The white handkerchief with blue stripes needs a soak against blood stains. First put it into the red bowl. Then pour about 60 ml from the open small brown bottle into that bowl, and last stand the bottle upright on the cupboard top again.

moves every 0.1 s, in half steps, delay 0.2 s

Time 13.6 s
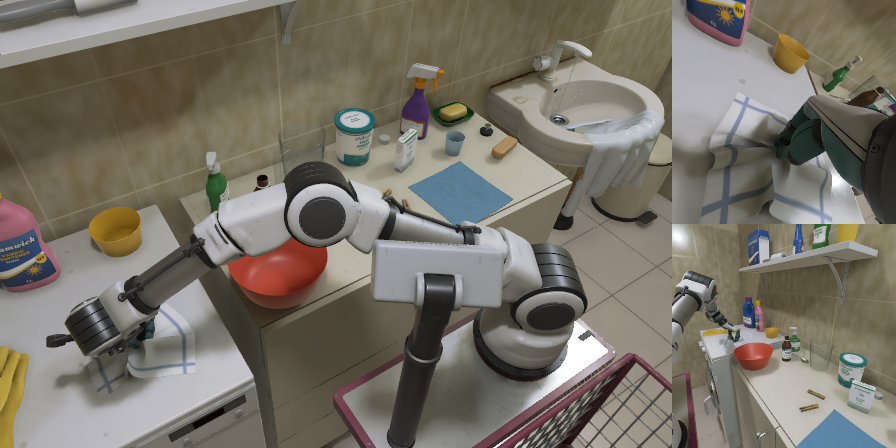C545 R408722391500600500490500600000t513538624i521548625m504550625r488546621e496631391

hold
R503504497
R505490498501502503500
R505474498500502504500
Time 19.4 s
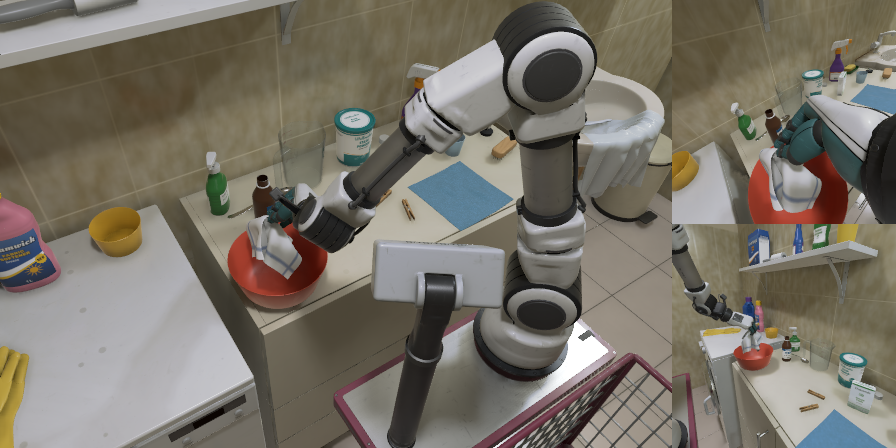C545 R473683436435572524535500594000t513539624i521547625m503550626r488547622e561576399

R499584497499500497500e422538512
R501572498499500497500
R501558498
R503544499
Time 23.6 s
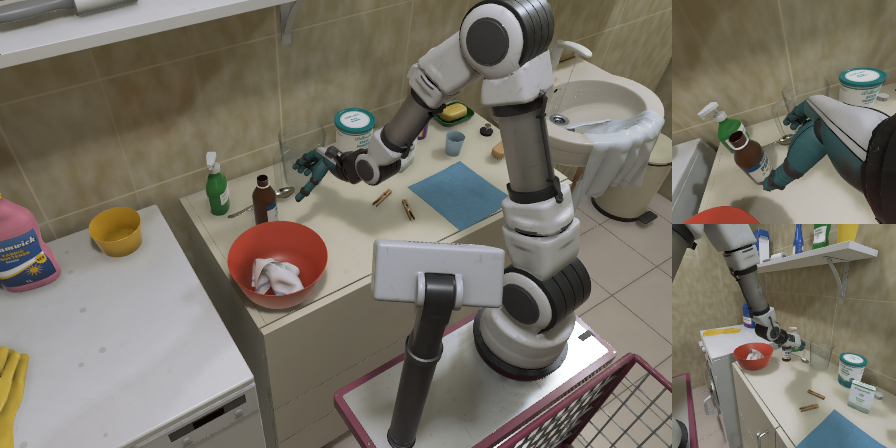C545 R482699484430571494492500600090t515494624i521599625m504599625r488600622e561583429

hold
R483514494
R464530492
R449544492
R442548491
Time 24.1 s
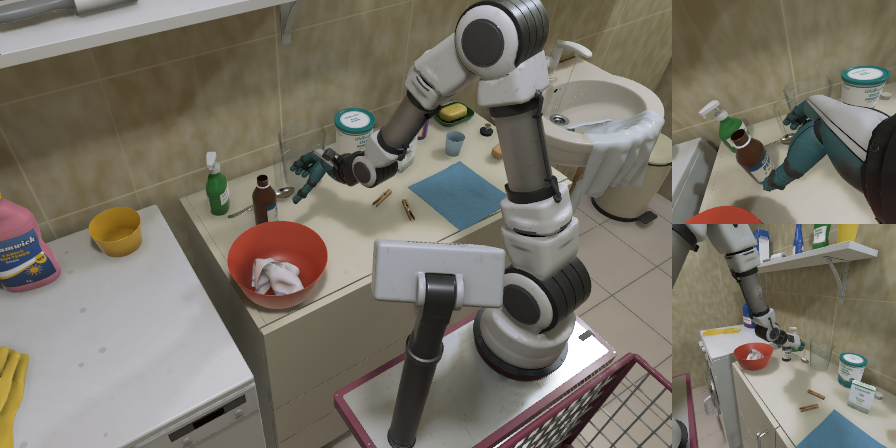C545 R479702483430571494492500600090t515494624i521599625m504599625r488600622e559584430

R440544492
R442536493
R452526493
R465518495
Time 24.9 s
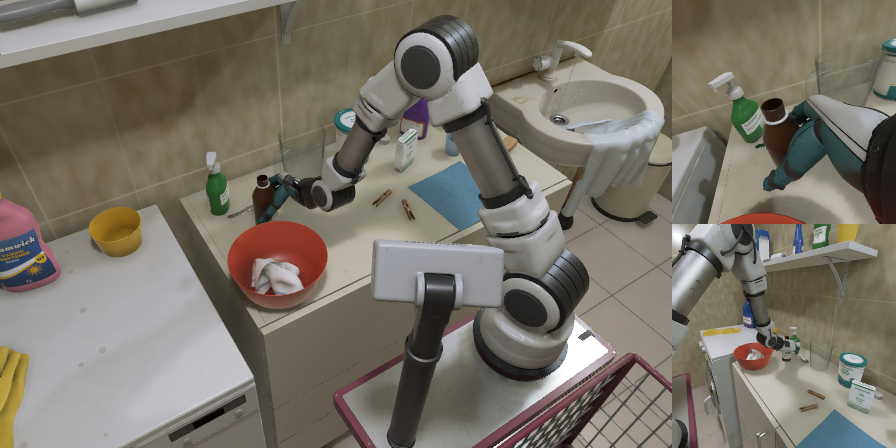C545 R460716481430571494492500600090t515494624i521599625m504599625r488600622e540597437

Rt500506500i500495500m500495500r500495500
hold
Rt500506500i500496500m500495500r500495500
Rt500506500i500496500m500495500r500495500
Rt500506500i500496500m500495500r500495500
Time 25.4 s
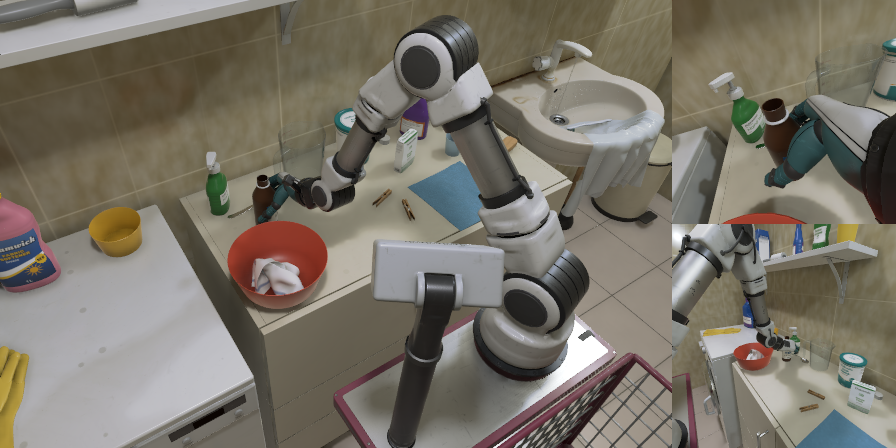C545 R460716481430571494492500600080t515500624i521594626m504595625r488595622e539597437

Rt500506500i500496500m500495500r500495500
Rt500506500i500496500m500495500r500495500
Rt500505500i500496500m500495500r500495500
Rt500505500i500496500m500495500r500495500
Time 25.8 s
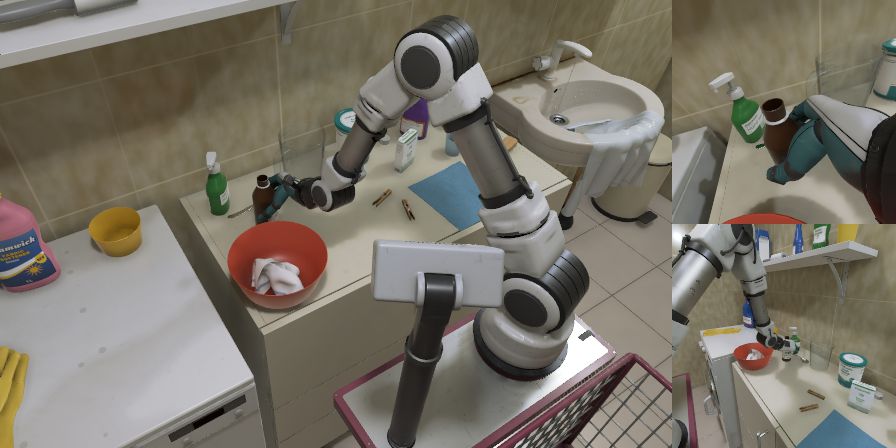C545 R460716481430571494492500600067t515507624i521590626m504589625r488589622e540597437

Rt500505500i500496500m500495500r500495500
Rt500504500i500496500m500495500r500495500
Rt500504500i500495500m500495500r500495500
Rt500504500i500495500m500495500r500495500
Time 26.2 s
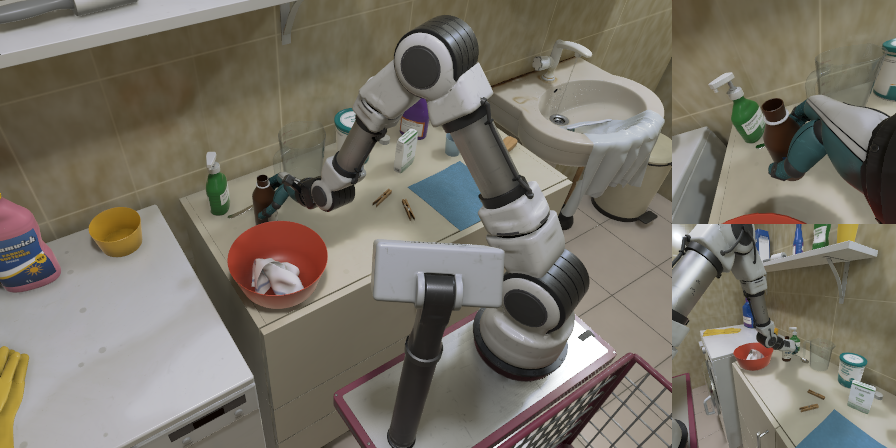C545 R460716481430571494492500600055t515513624i521584626m504582625r488582622e540597437

Rt500499500i500495500m500501500r500495500
Ri500495500m500501500r500495500
Ri500495500r500495500
Ri500495500r500501500
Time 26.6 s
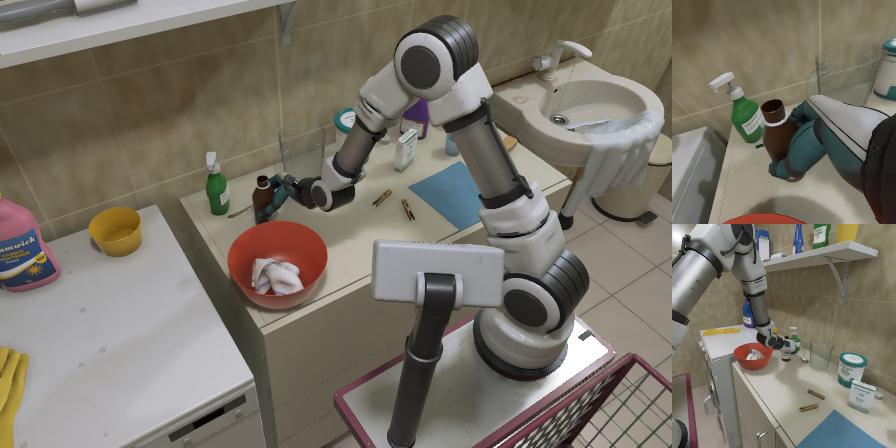C545 R460716481430571494492500600051t515513624i521578626m504581625r488577622e540597437

Ri500494500
Rt500505500i500498500m500499500r500499500
Rt500514499i500494499m500496499
Rt501522497i500490498m500494499r500497499
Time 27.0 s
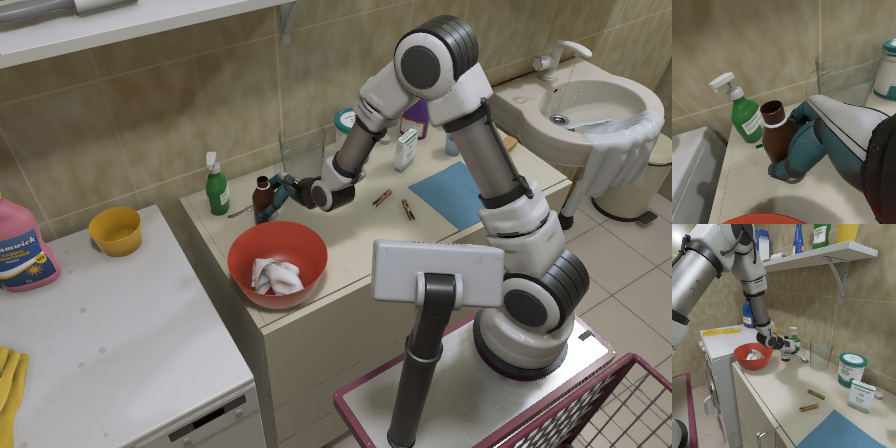C545 R460716481430571494492500600051t515511624i521574626m504581625r488576622e540597437

Rt501523496i500487497m500495499r500496499
Rt501523496i499485497m500493499
hold
hold
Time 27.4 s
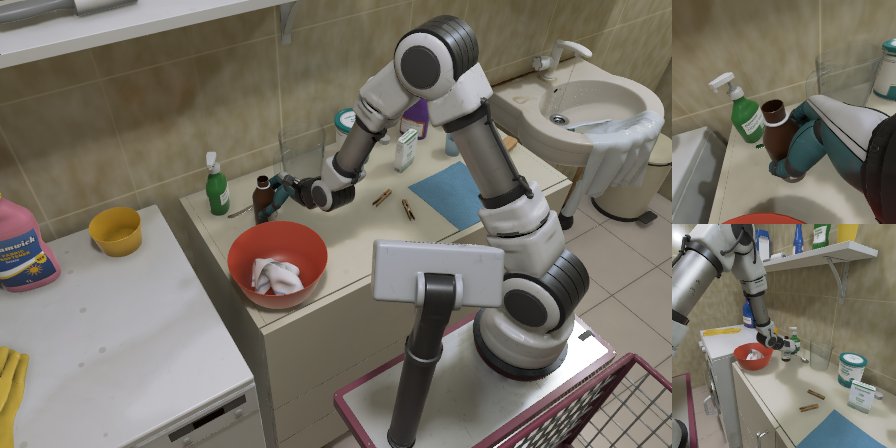C545 R460716481430571494492500600046t515515624i521574626m504578625r487575621e539597437

hold
R501484498
R501468498
R499454497
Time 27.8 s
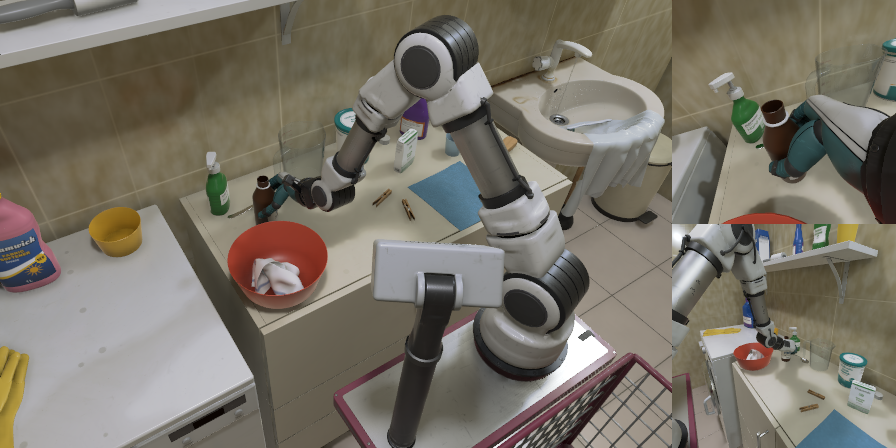C545 R460716481430571494492500600046t515515624i521573626m504577625r487574621e540597437

R499442497
R501430498
R501424498
R501426498
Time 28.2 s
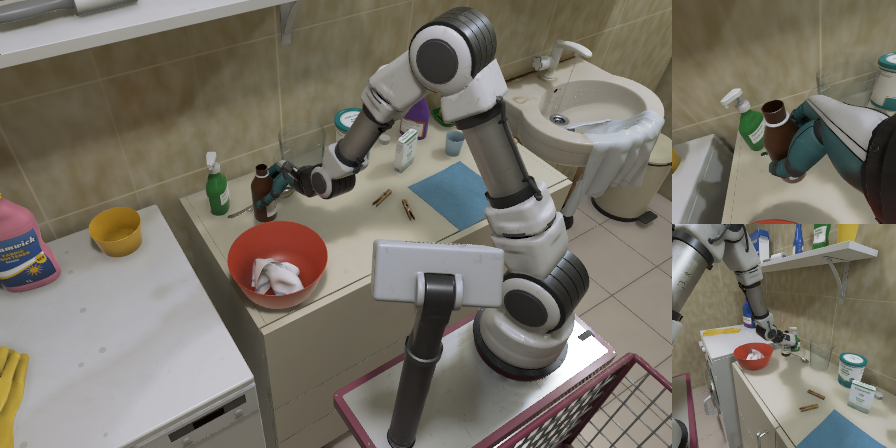C545 R460705481430571494492500600046t515515624i520573626m504577625r487574621e544591432

R501436498
R501446498
R501458498
R500476500
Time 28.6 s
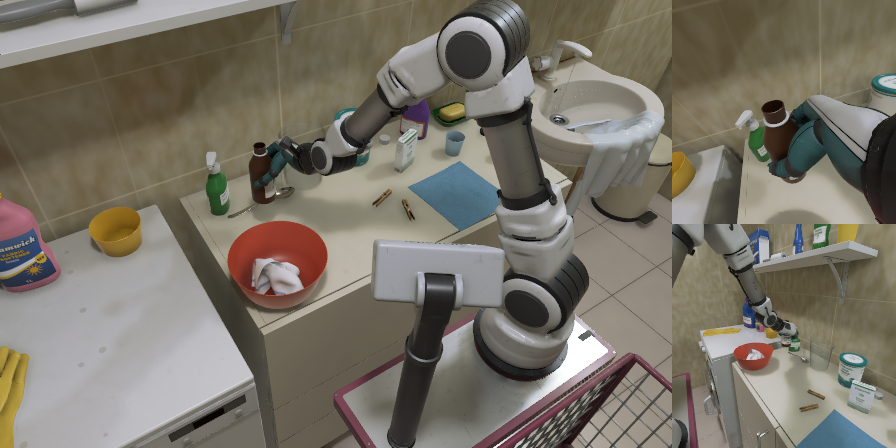C545 R460691481430571494492500600046t515515624i520573626m504577625r487574621e552584424

hold
R501496498
hold
R502496496
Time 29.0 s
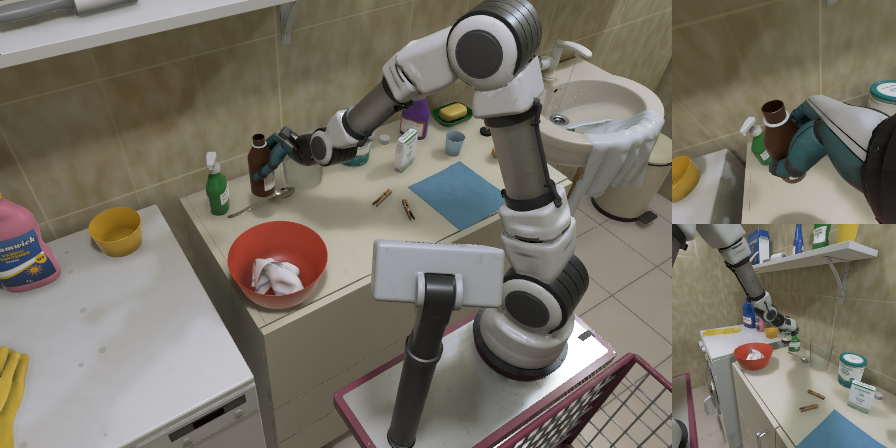C545 R460687481430571494492500600046t515515624i520573626m504577625r487574621e555582421

R504494486492498498500
R508492473484498497500
R511488461479496497500
R514488451474494494500
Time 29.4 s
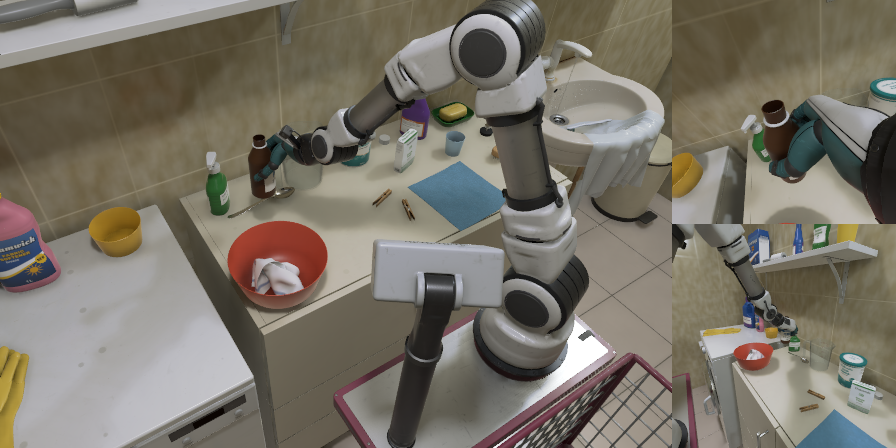C545 R461687479430571491491504600046t515515624i520573626m504577625r487574621e556582421

R517488448470494493500
R516486441468494494500
R518486438464494492500
R518488438464494492500
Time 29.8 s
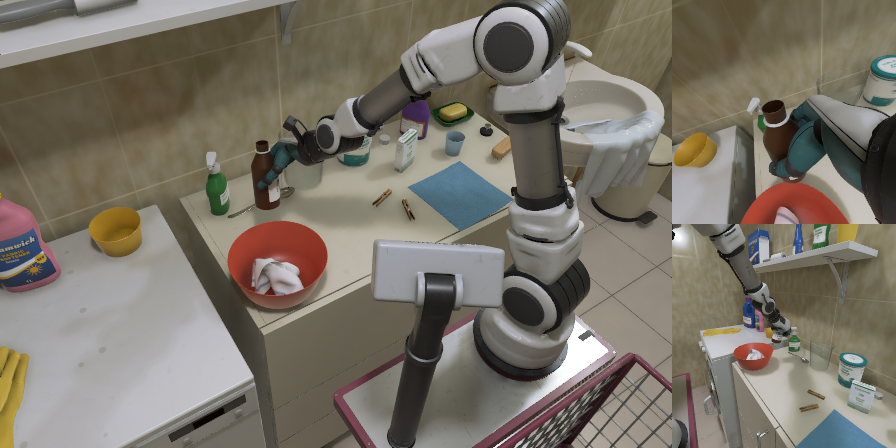C545 R464685468434570474488525596046t515515624i520573626m504577625r487574621e563579419

R518492438464494492500
R518496438464492492500
R518500438464492492500
R518504438464494492500
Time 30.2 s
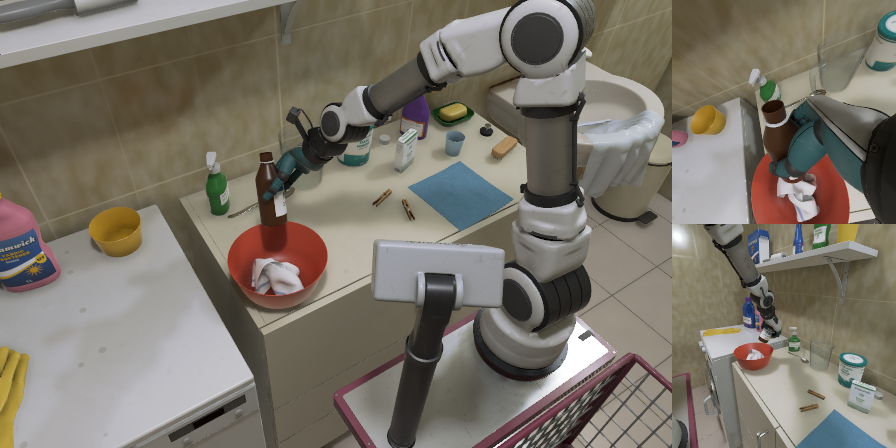C545 R469683454440565453487550586046t515515624i520573626m504577625r487574621e571577420

R516508437464494492500
R518510438464492492500
R518512438464492492500
R518514438464494492500
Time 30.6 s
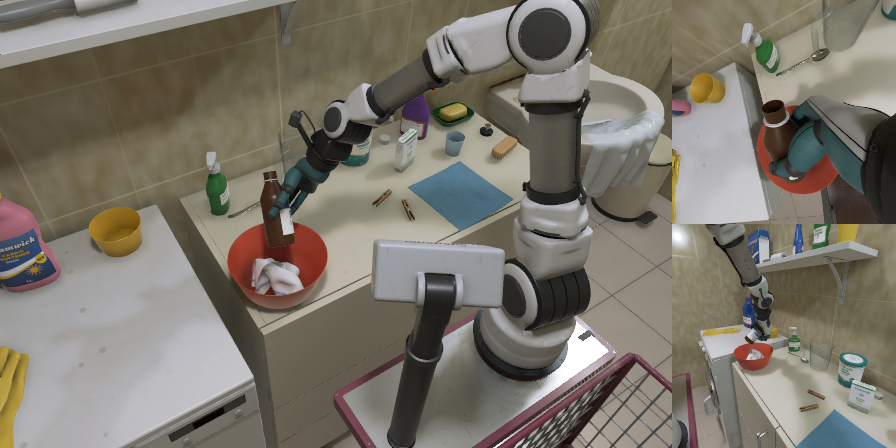C545 R473684440446553435487572568046t515515624i520573626m504577625r487574621e574577423

R517514440466494493500
R517514440465494495500
R517514440466494493500
R517514440468494494500
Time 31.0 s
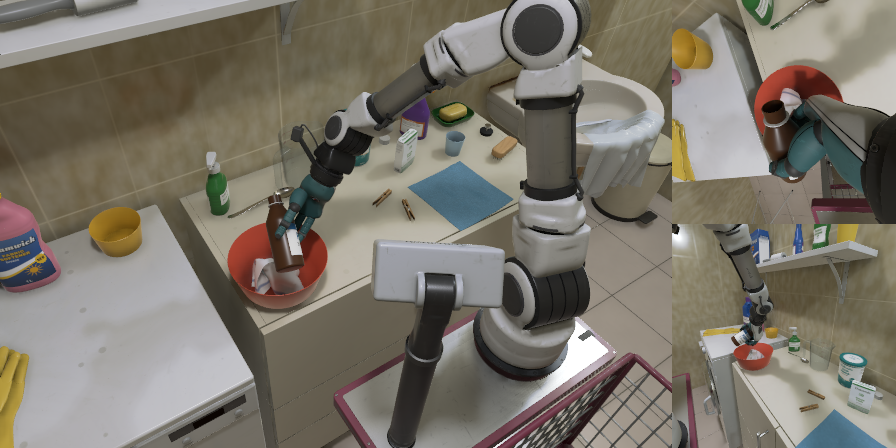C545 R476687428451538422489586549046t515515624i520573626m504577625r487574621e574580429

R515510449472494494500
R513508458477494494500
R509506467482496496500
R507504475487498499500
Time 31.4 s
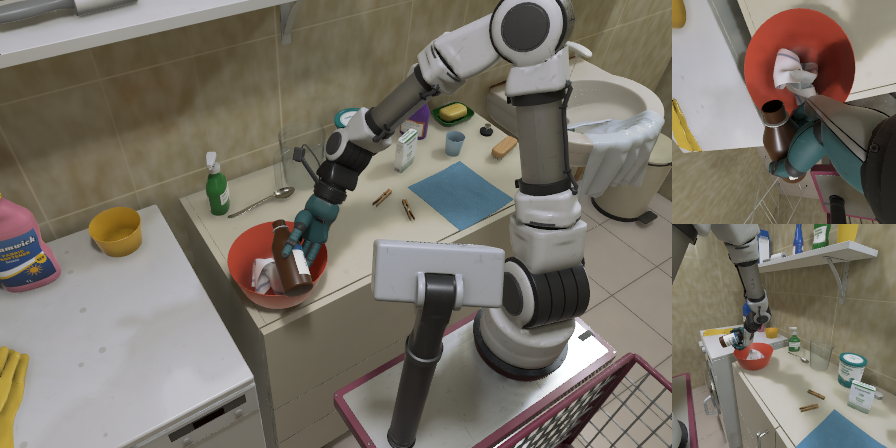C545 R481690414457519412493597524046t515515624i520574626m504577625r487574621e572583437

R504502486494500499500t501524496m500493499
hold
hold
hold
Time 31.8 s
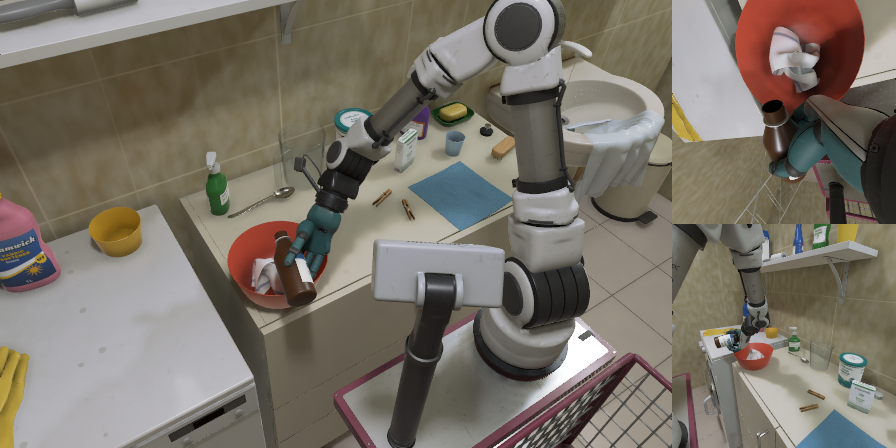C545 R482691410458512410494598516046t515515624i520574626m504577625r487574621e571586441

hold
hold
hold
hold
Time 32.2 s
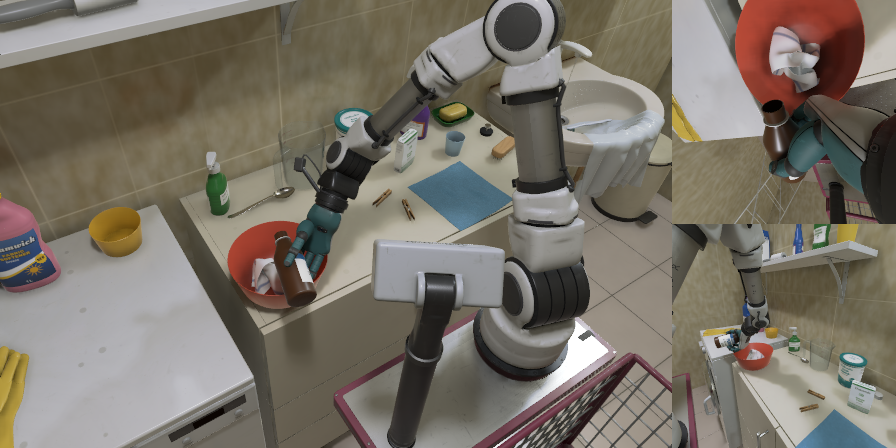C545 R482691410458512410494598516045t515515624i520574626m504577625r487574621e571586441

hold
hold
hold
hold
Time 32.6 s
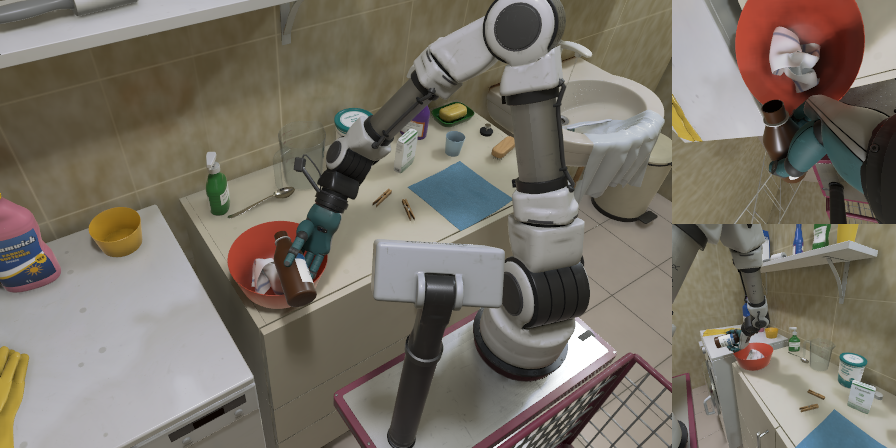C545 R482691410458512410494598516045t515515624i520574626m504577625r487574621e571586441

hold
hold
hold
hold
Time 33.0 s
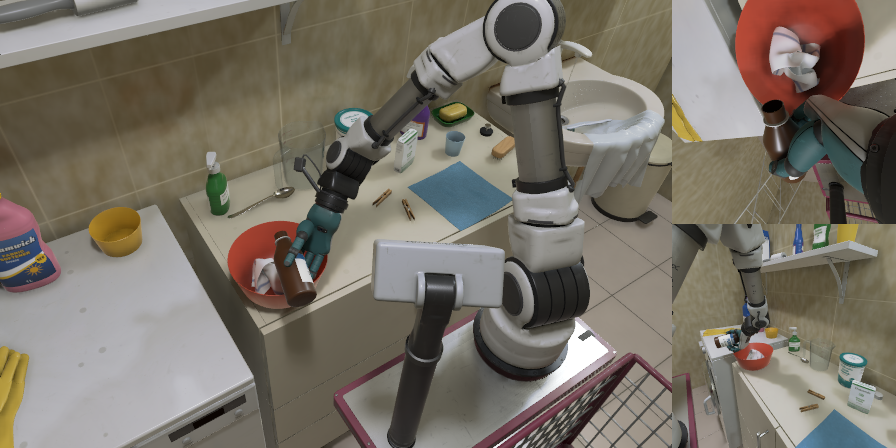C545 R482691410458512410494598516045t515515624i520574626m504577625r487574621e571586441

hold
hold
hold
hold
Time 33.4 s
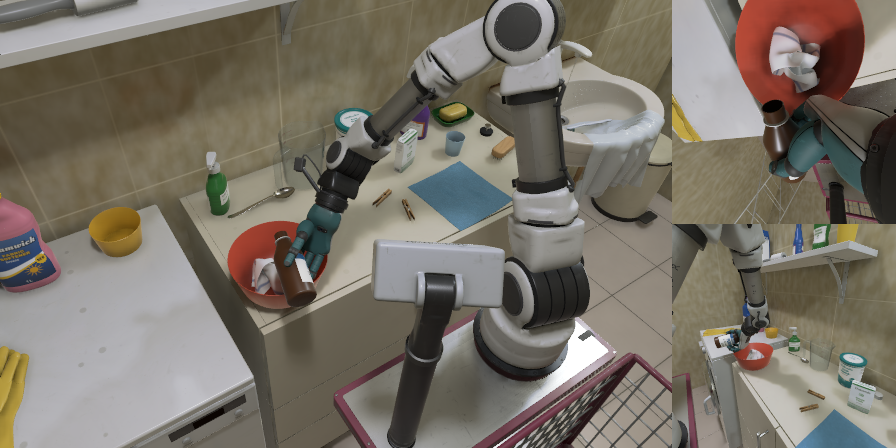C545 R482691410458512410494598516045t515515624i520574626m504577625r487574621e571586441

hold
hold
hold
hold
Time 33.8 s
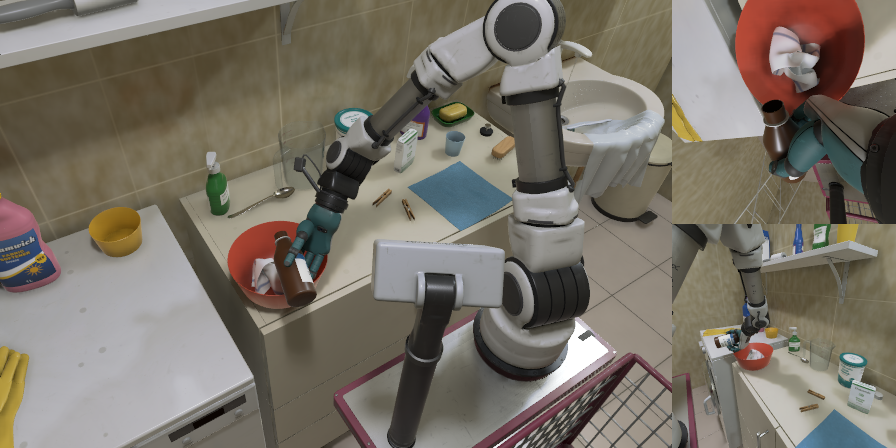C545 R482691410458512410494598516045t515515624i520574626m504577625r487574621e571586441

hold
hold
R499500497491500496500
R501502498481500493500
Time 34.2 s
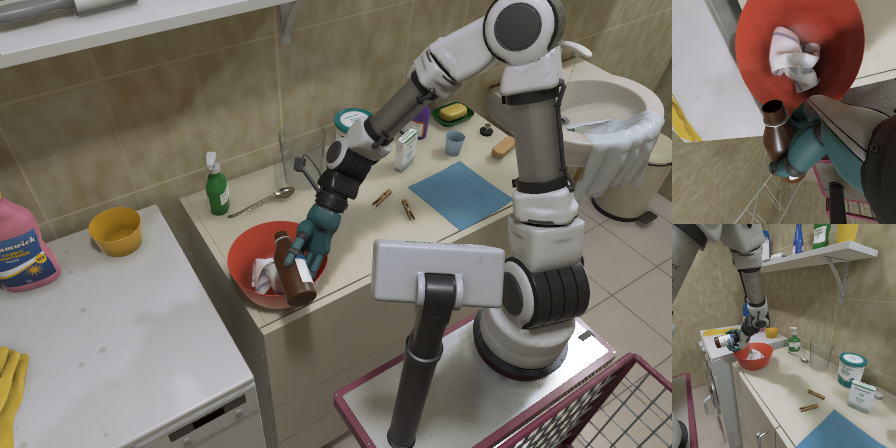C545 R482691410458512410494598516045t515515624i520574626m504577625r487574621e571586441

R500502500481498493500
R499502502481500493500
R498502499483500494500
R500502500485500495500
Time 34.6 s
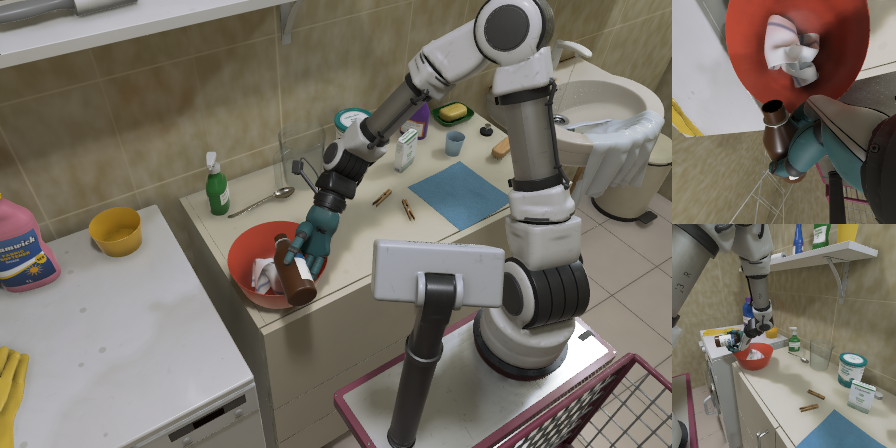C545 R482691410459503409498600505045t515515624i520574626m504577625r487574621e569589446

R501500498491500496500
hold
hold
hold
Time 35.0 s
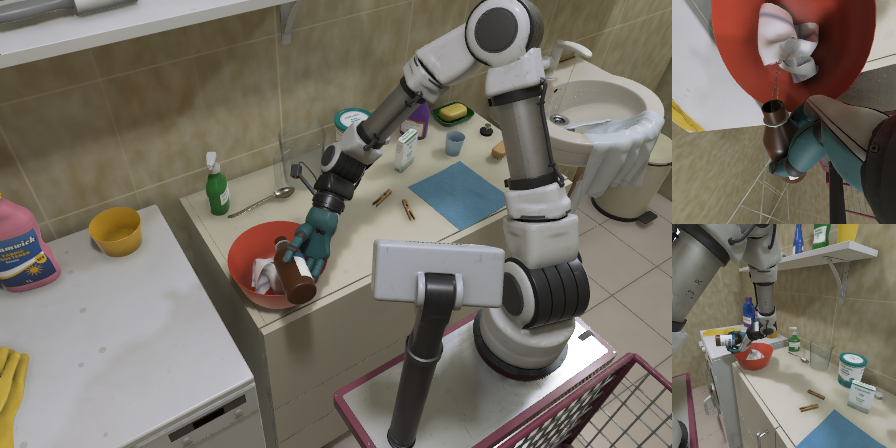C545 R482692411458496409502600495045t515515625i520574626m504577625r487574621e568593451

hold
hold
hold
hold
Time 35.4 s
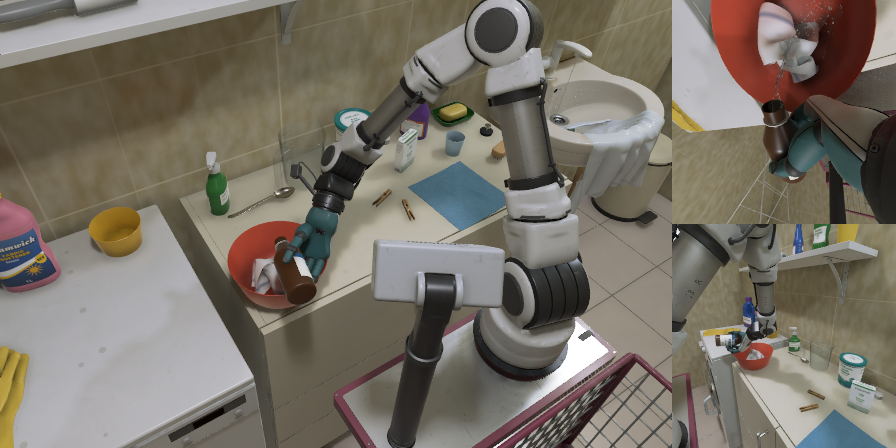C545 R482692410458496409502600495045t515515625i520574626m504577625r487574621e568593451

hold
hold
hold
hold
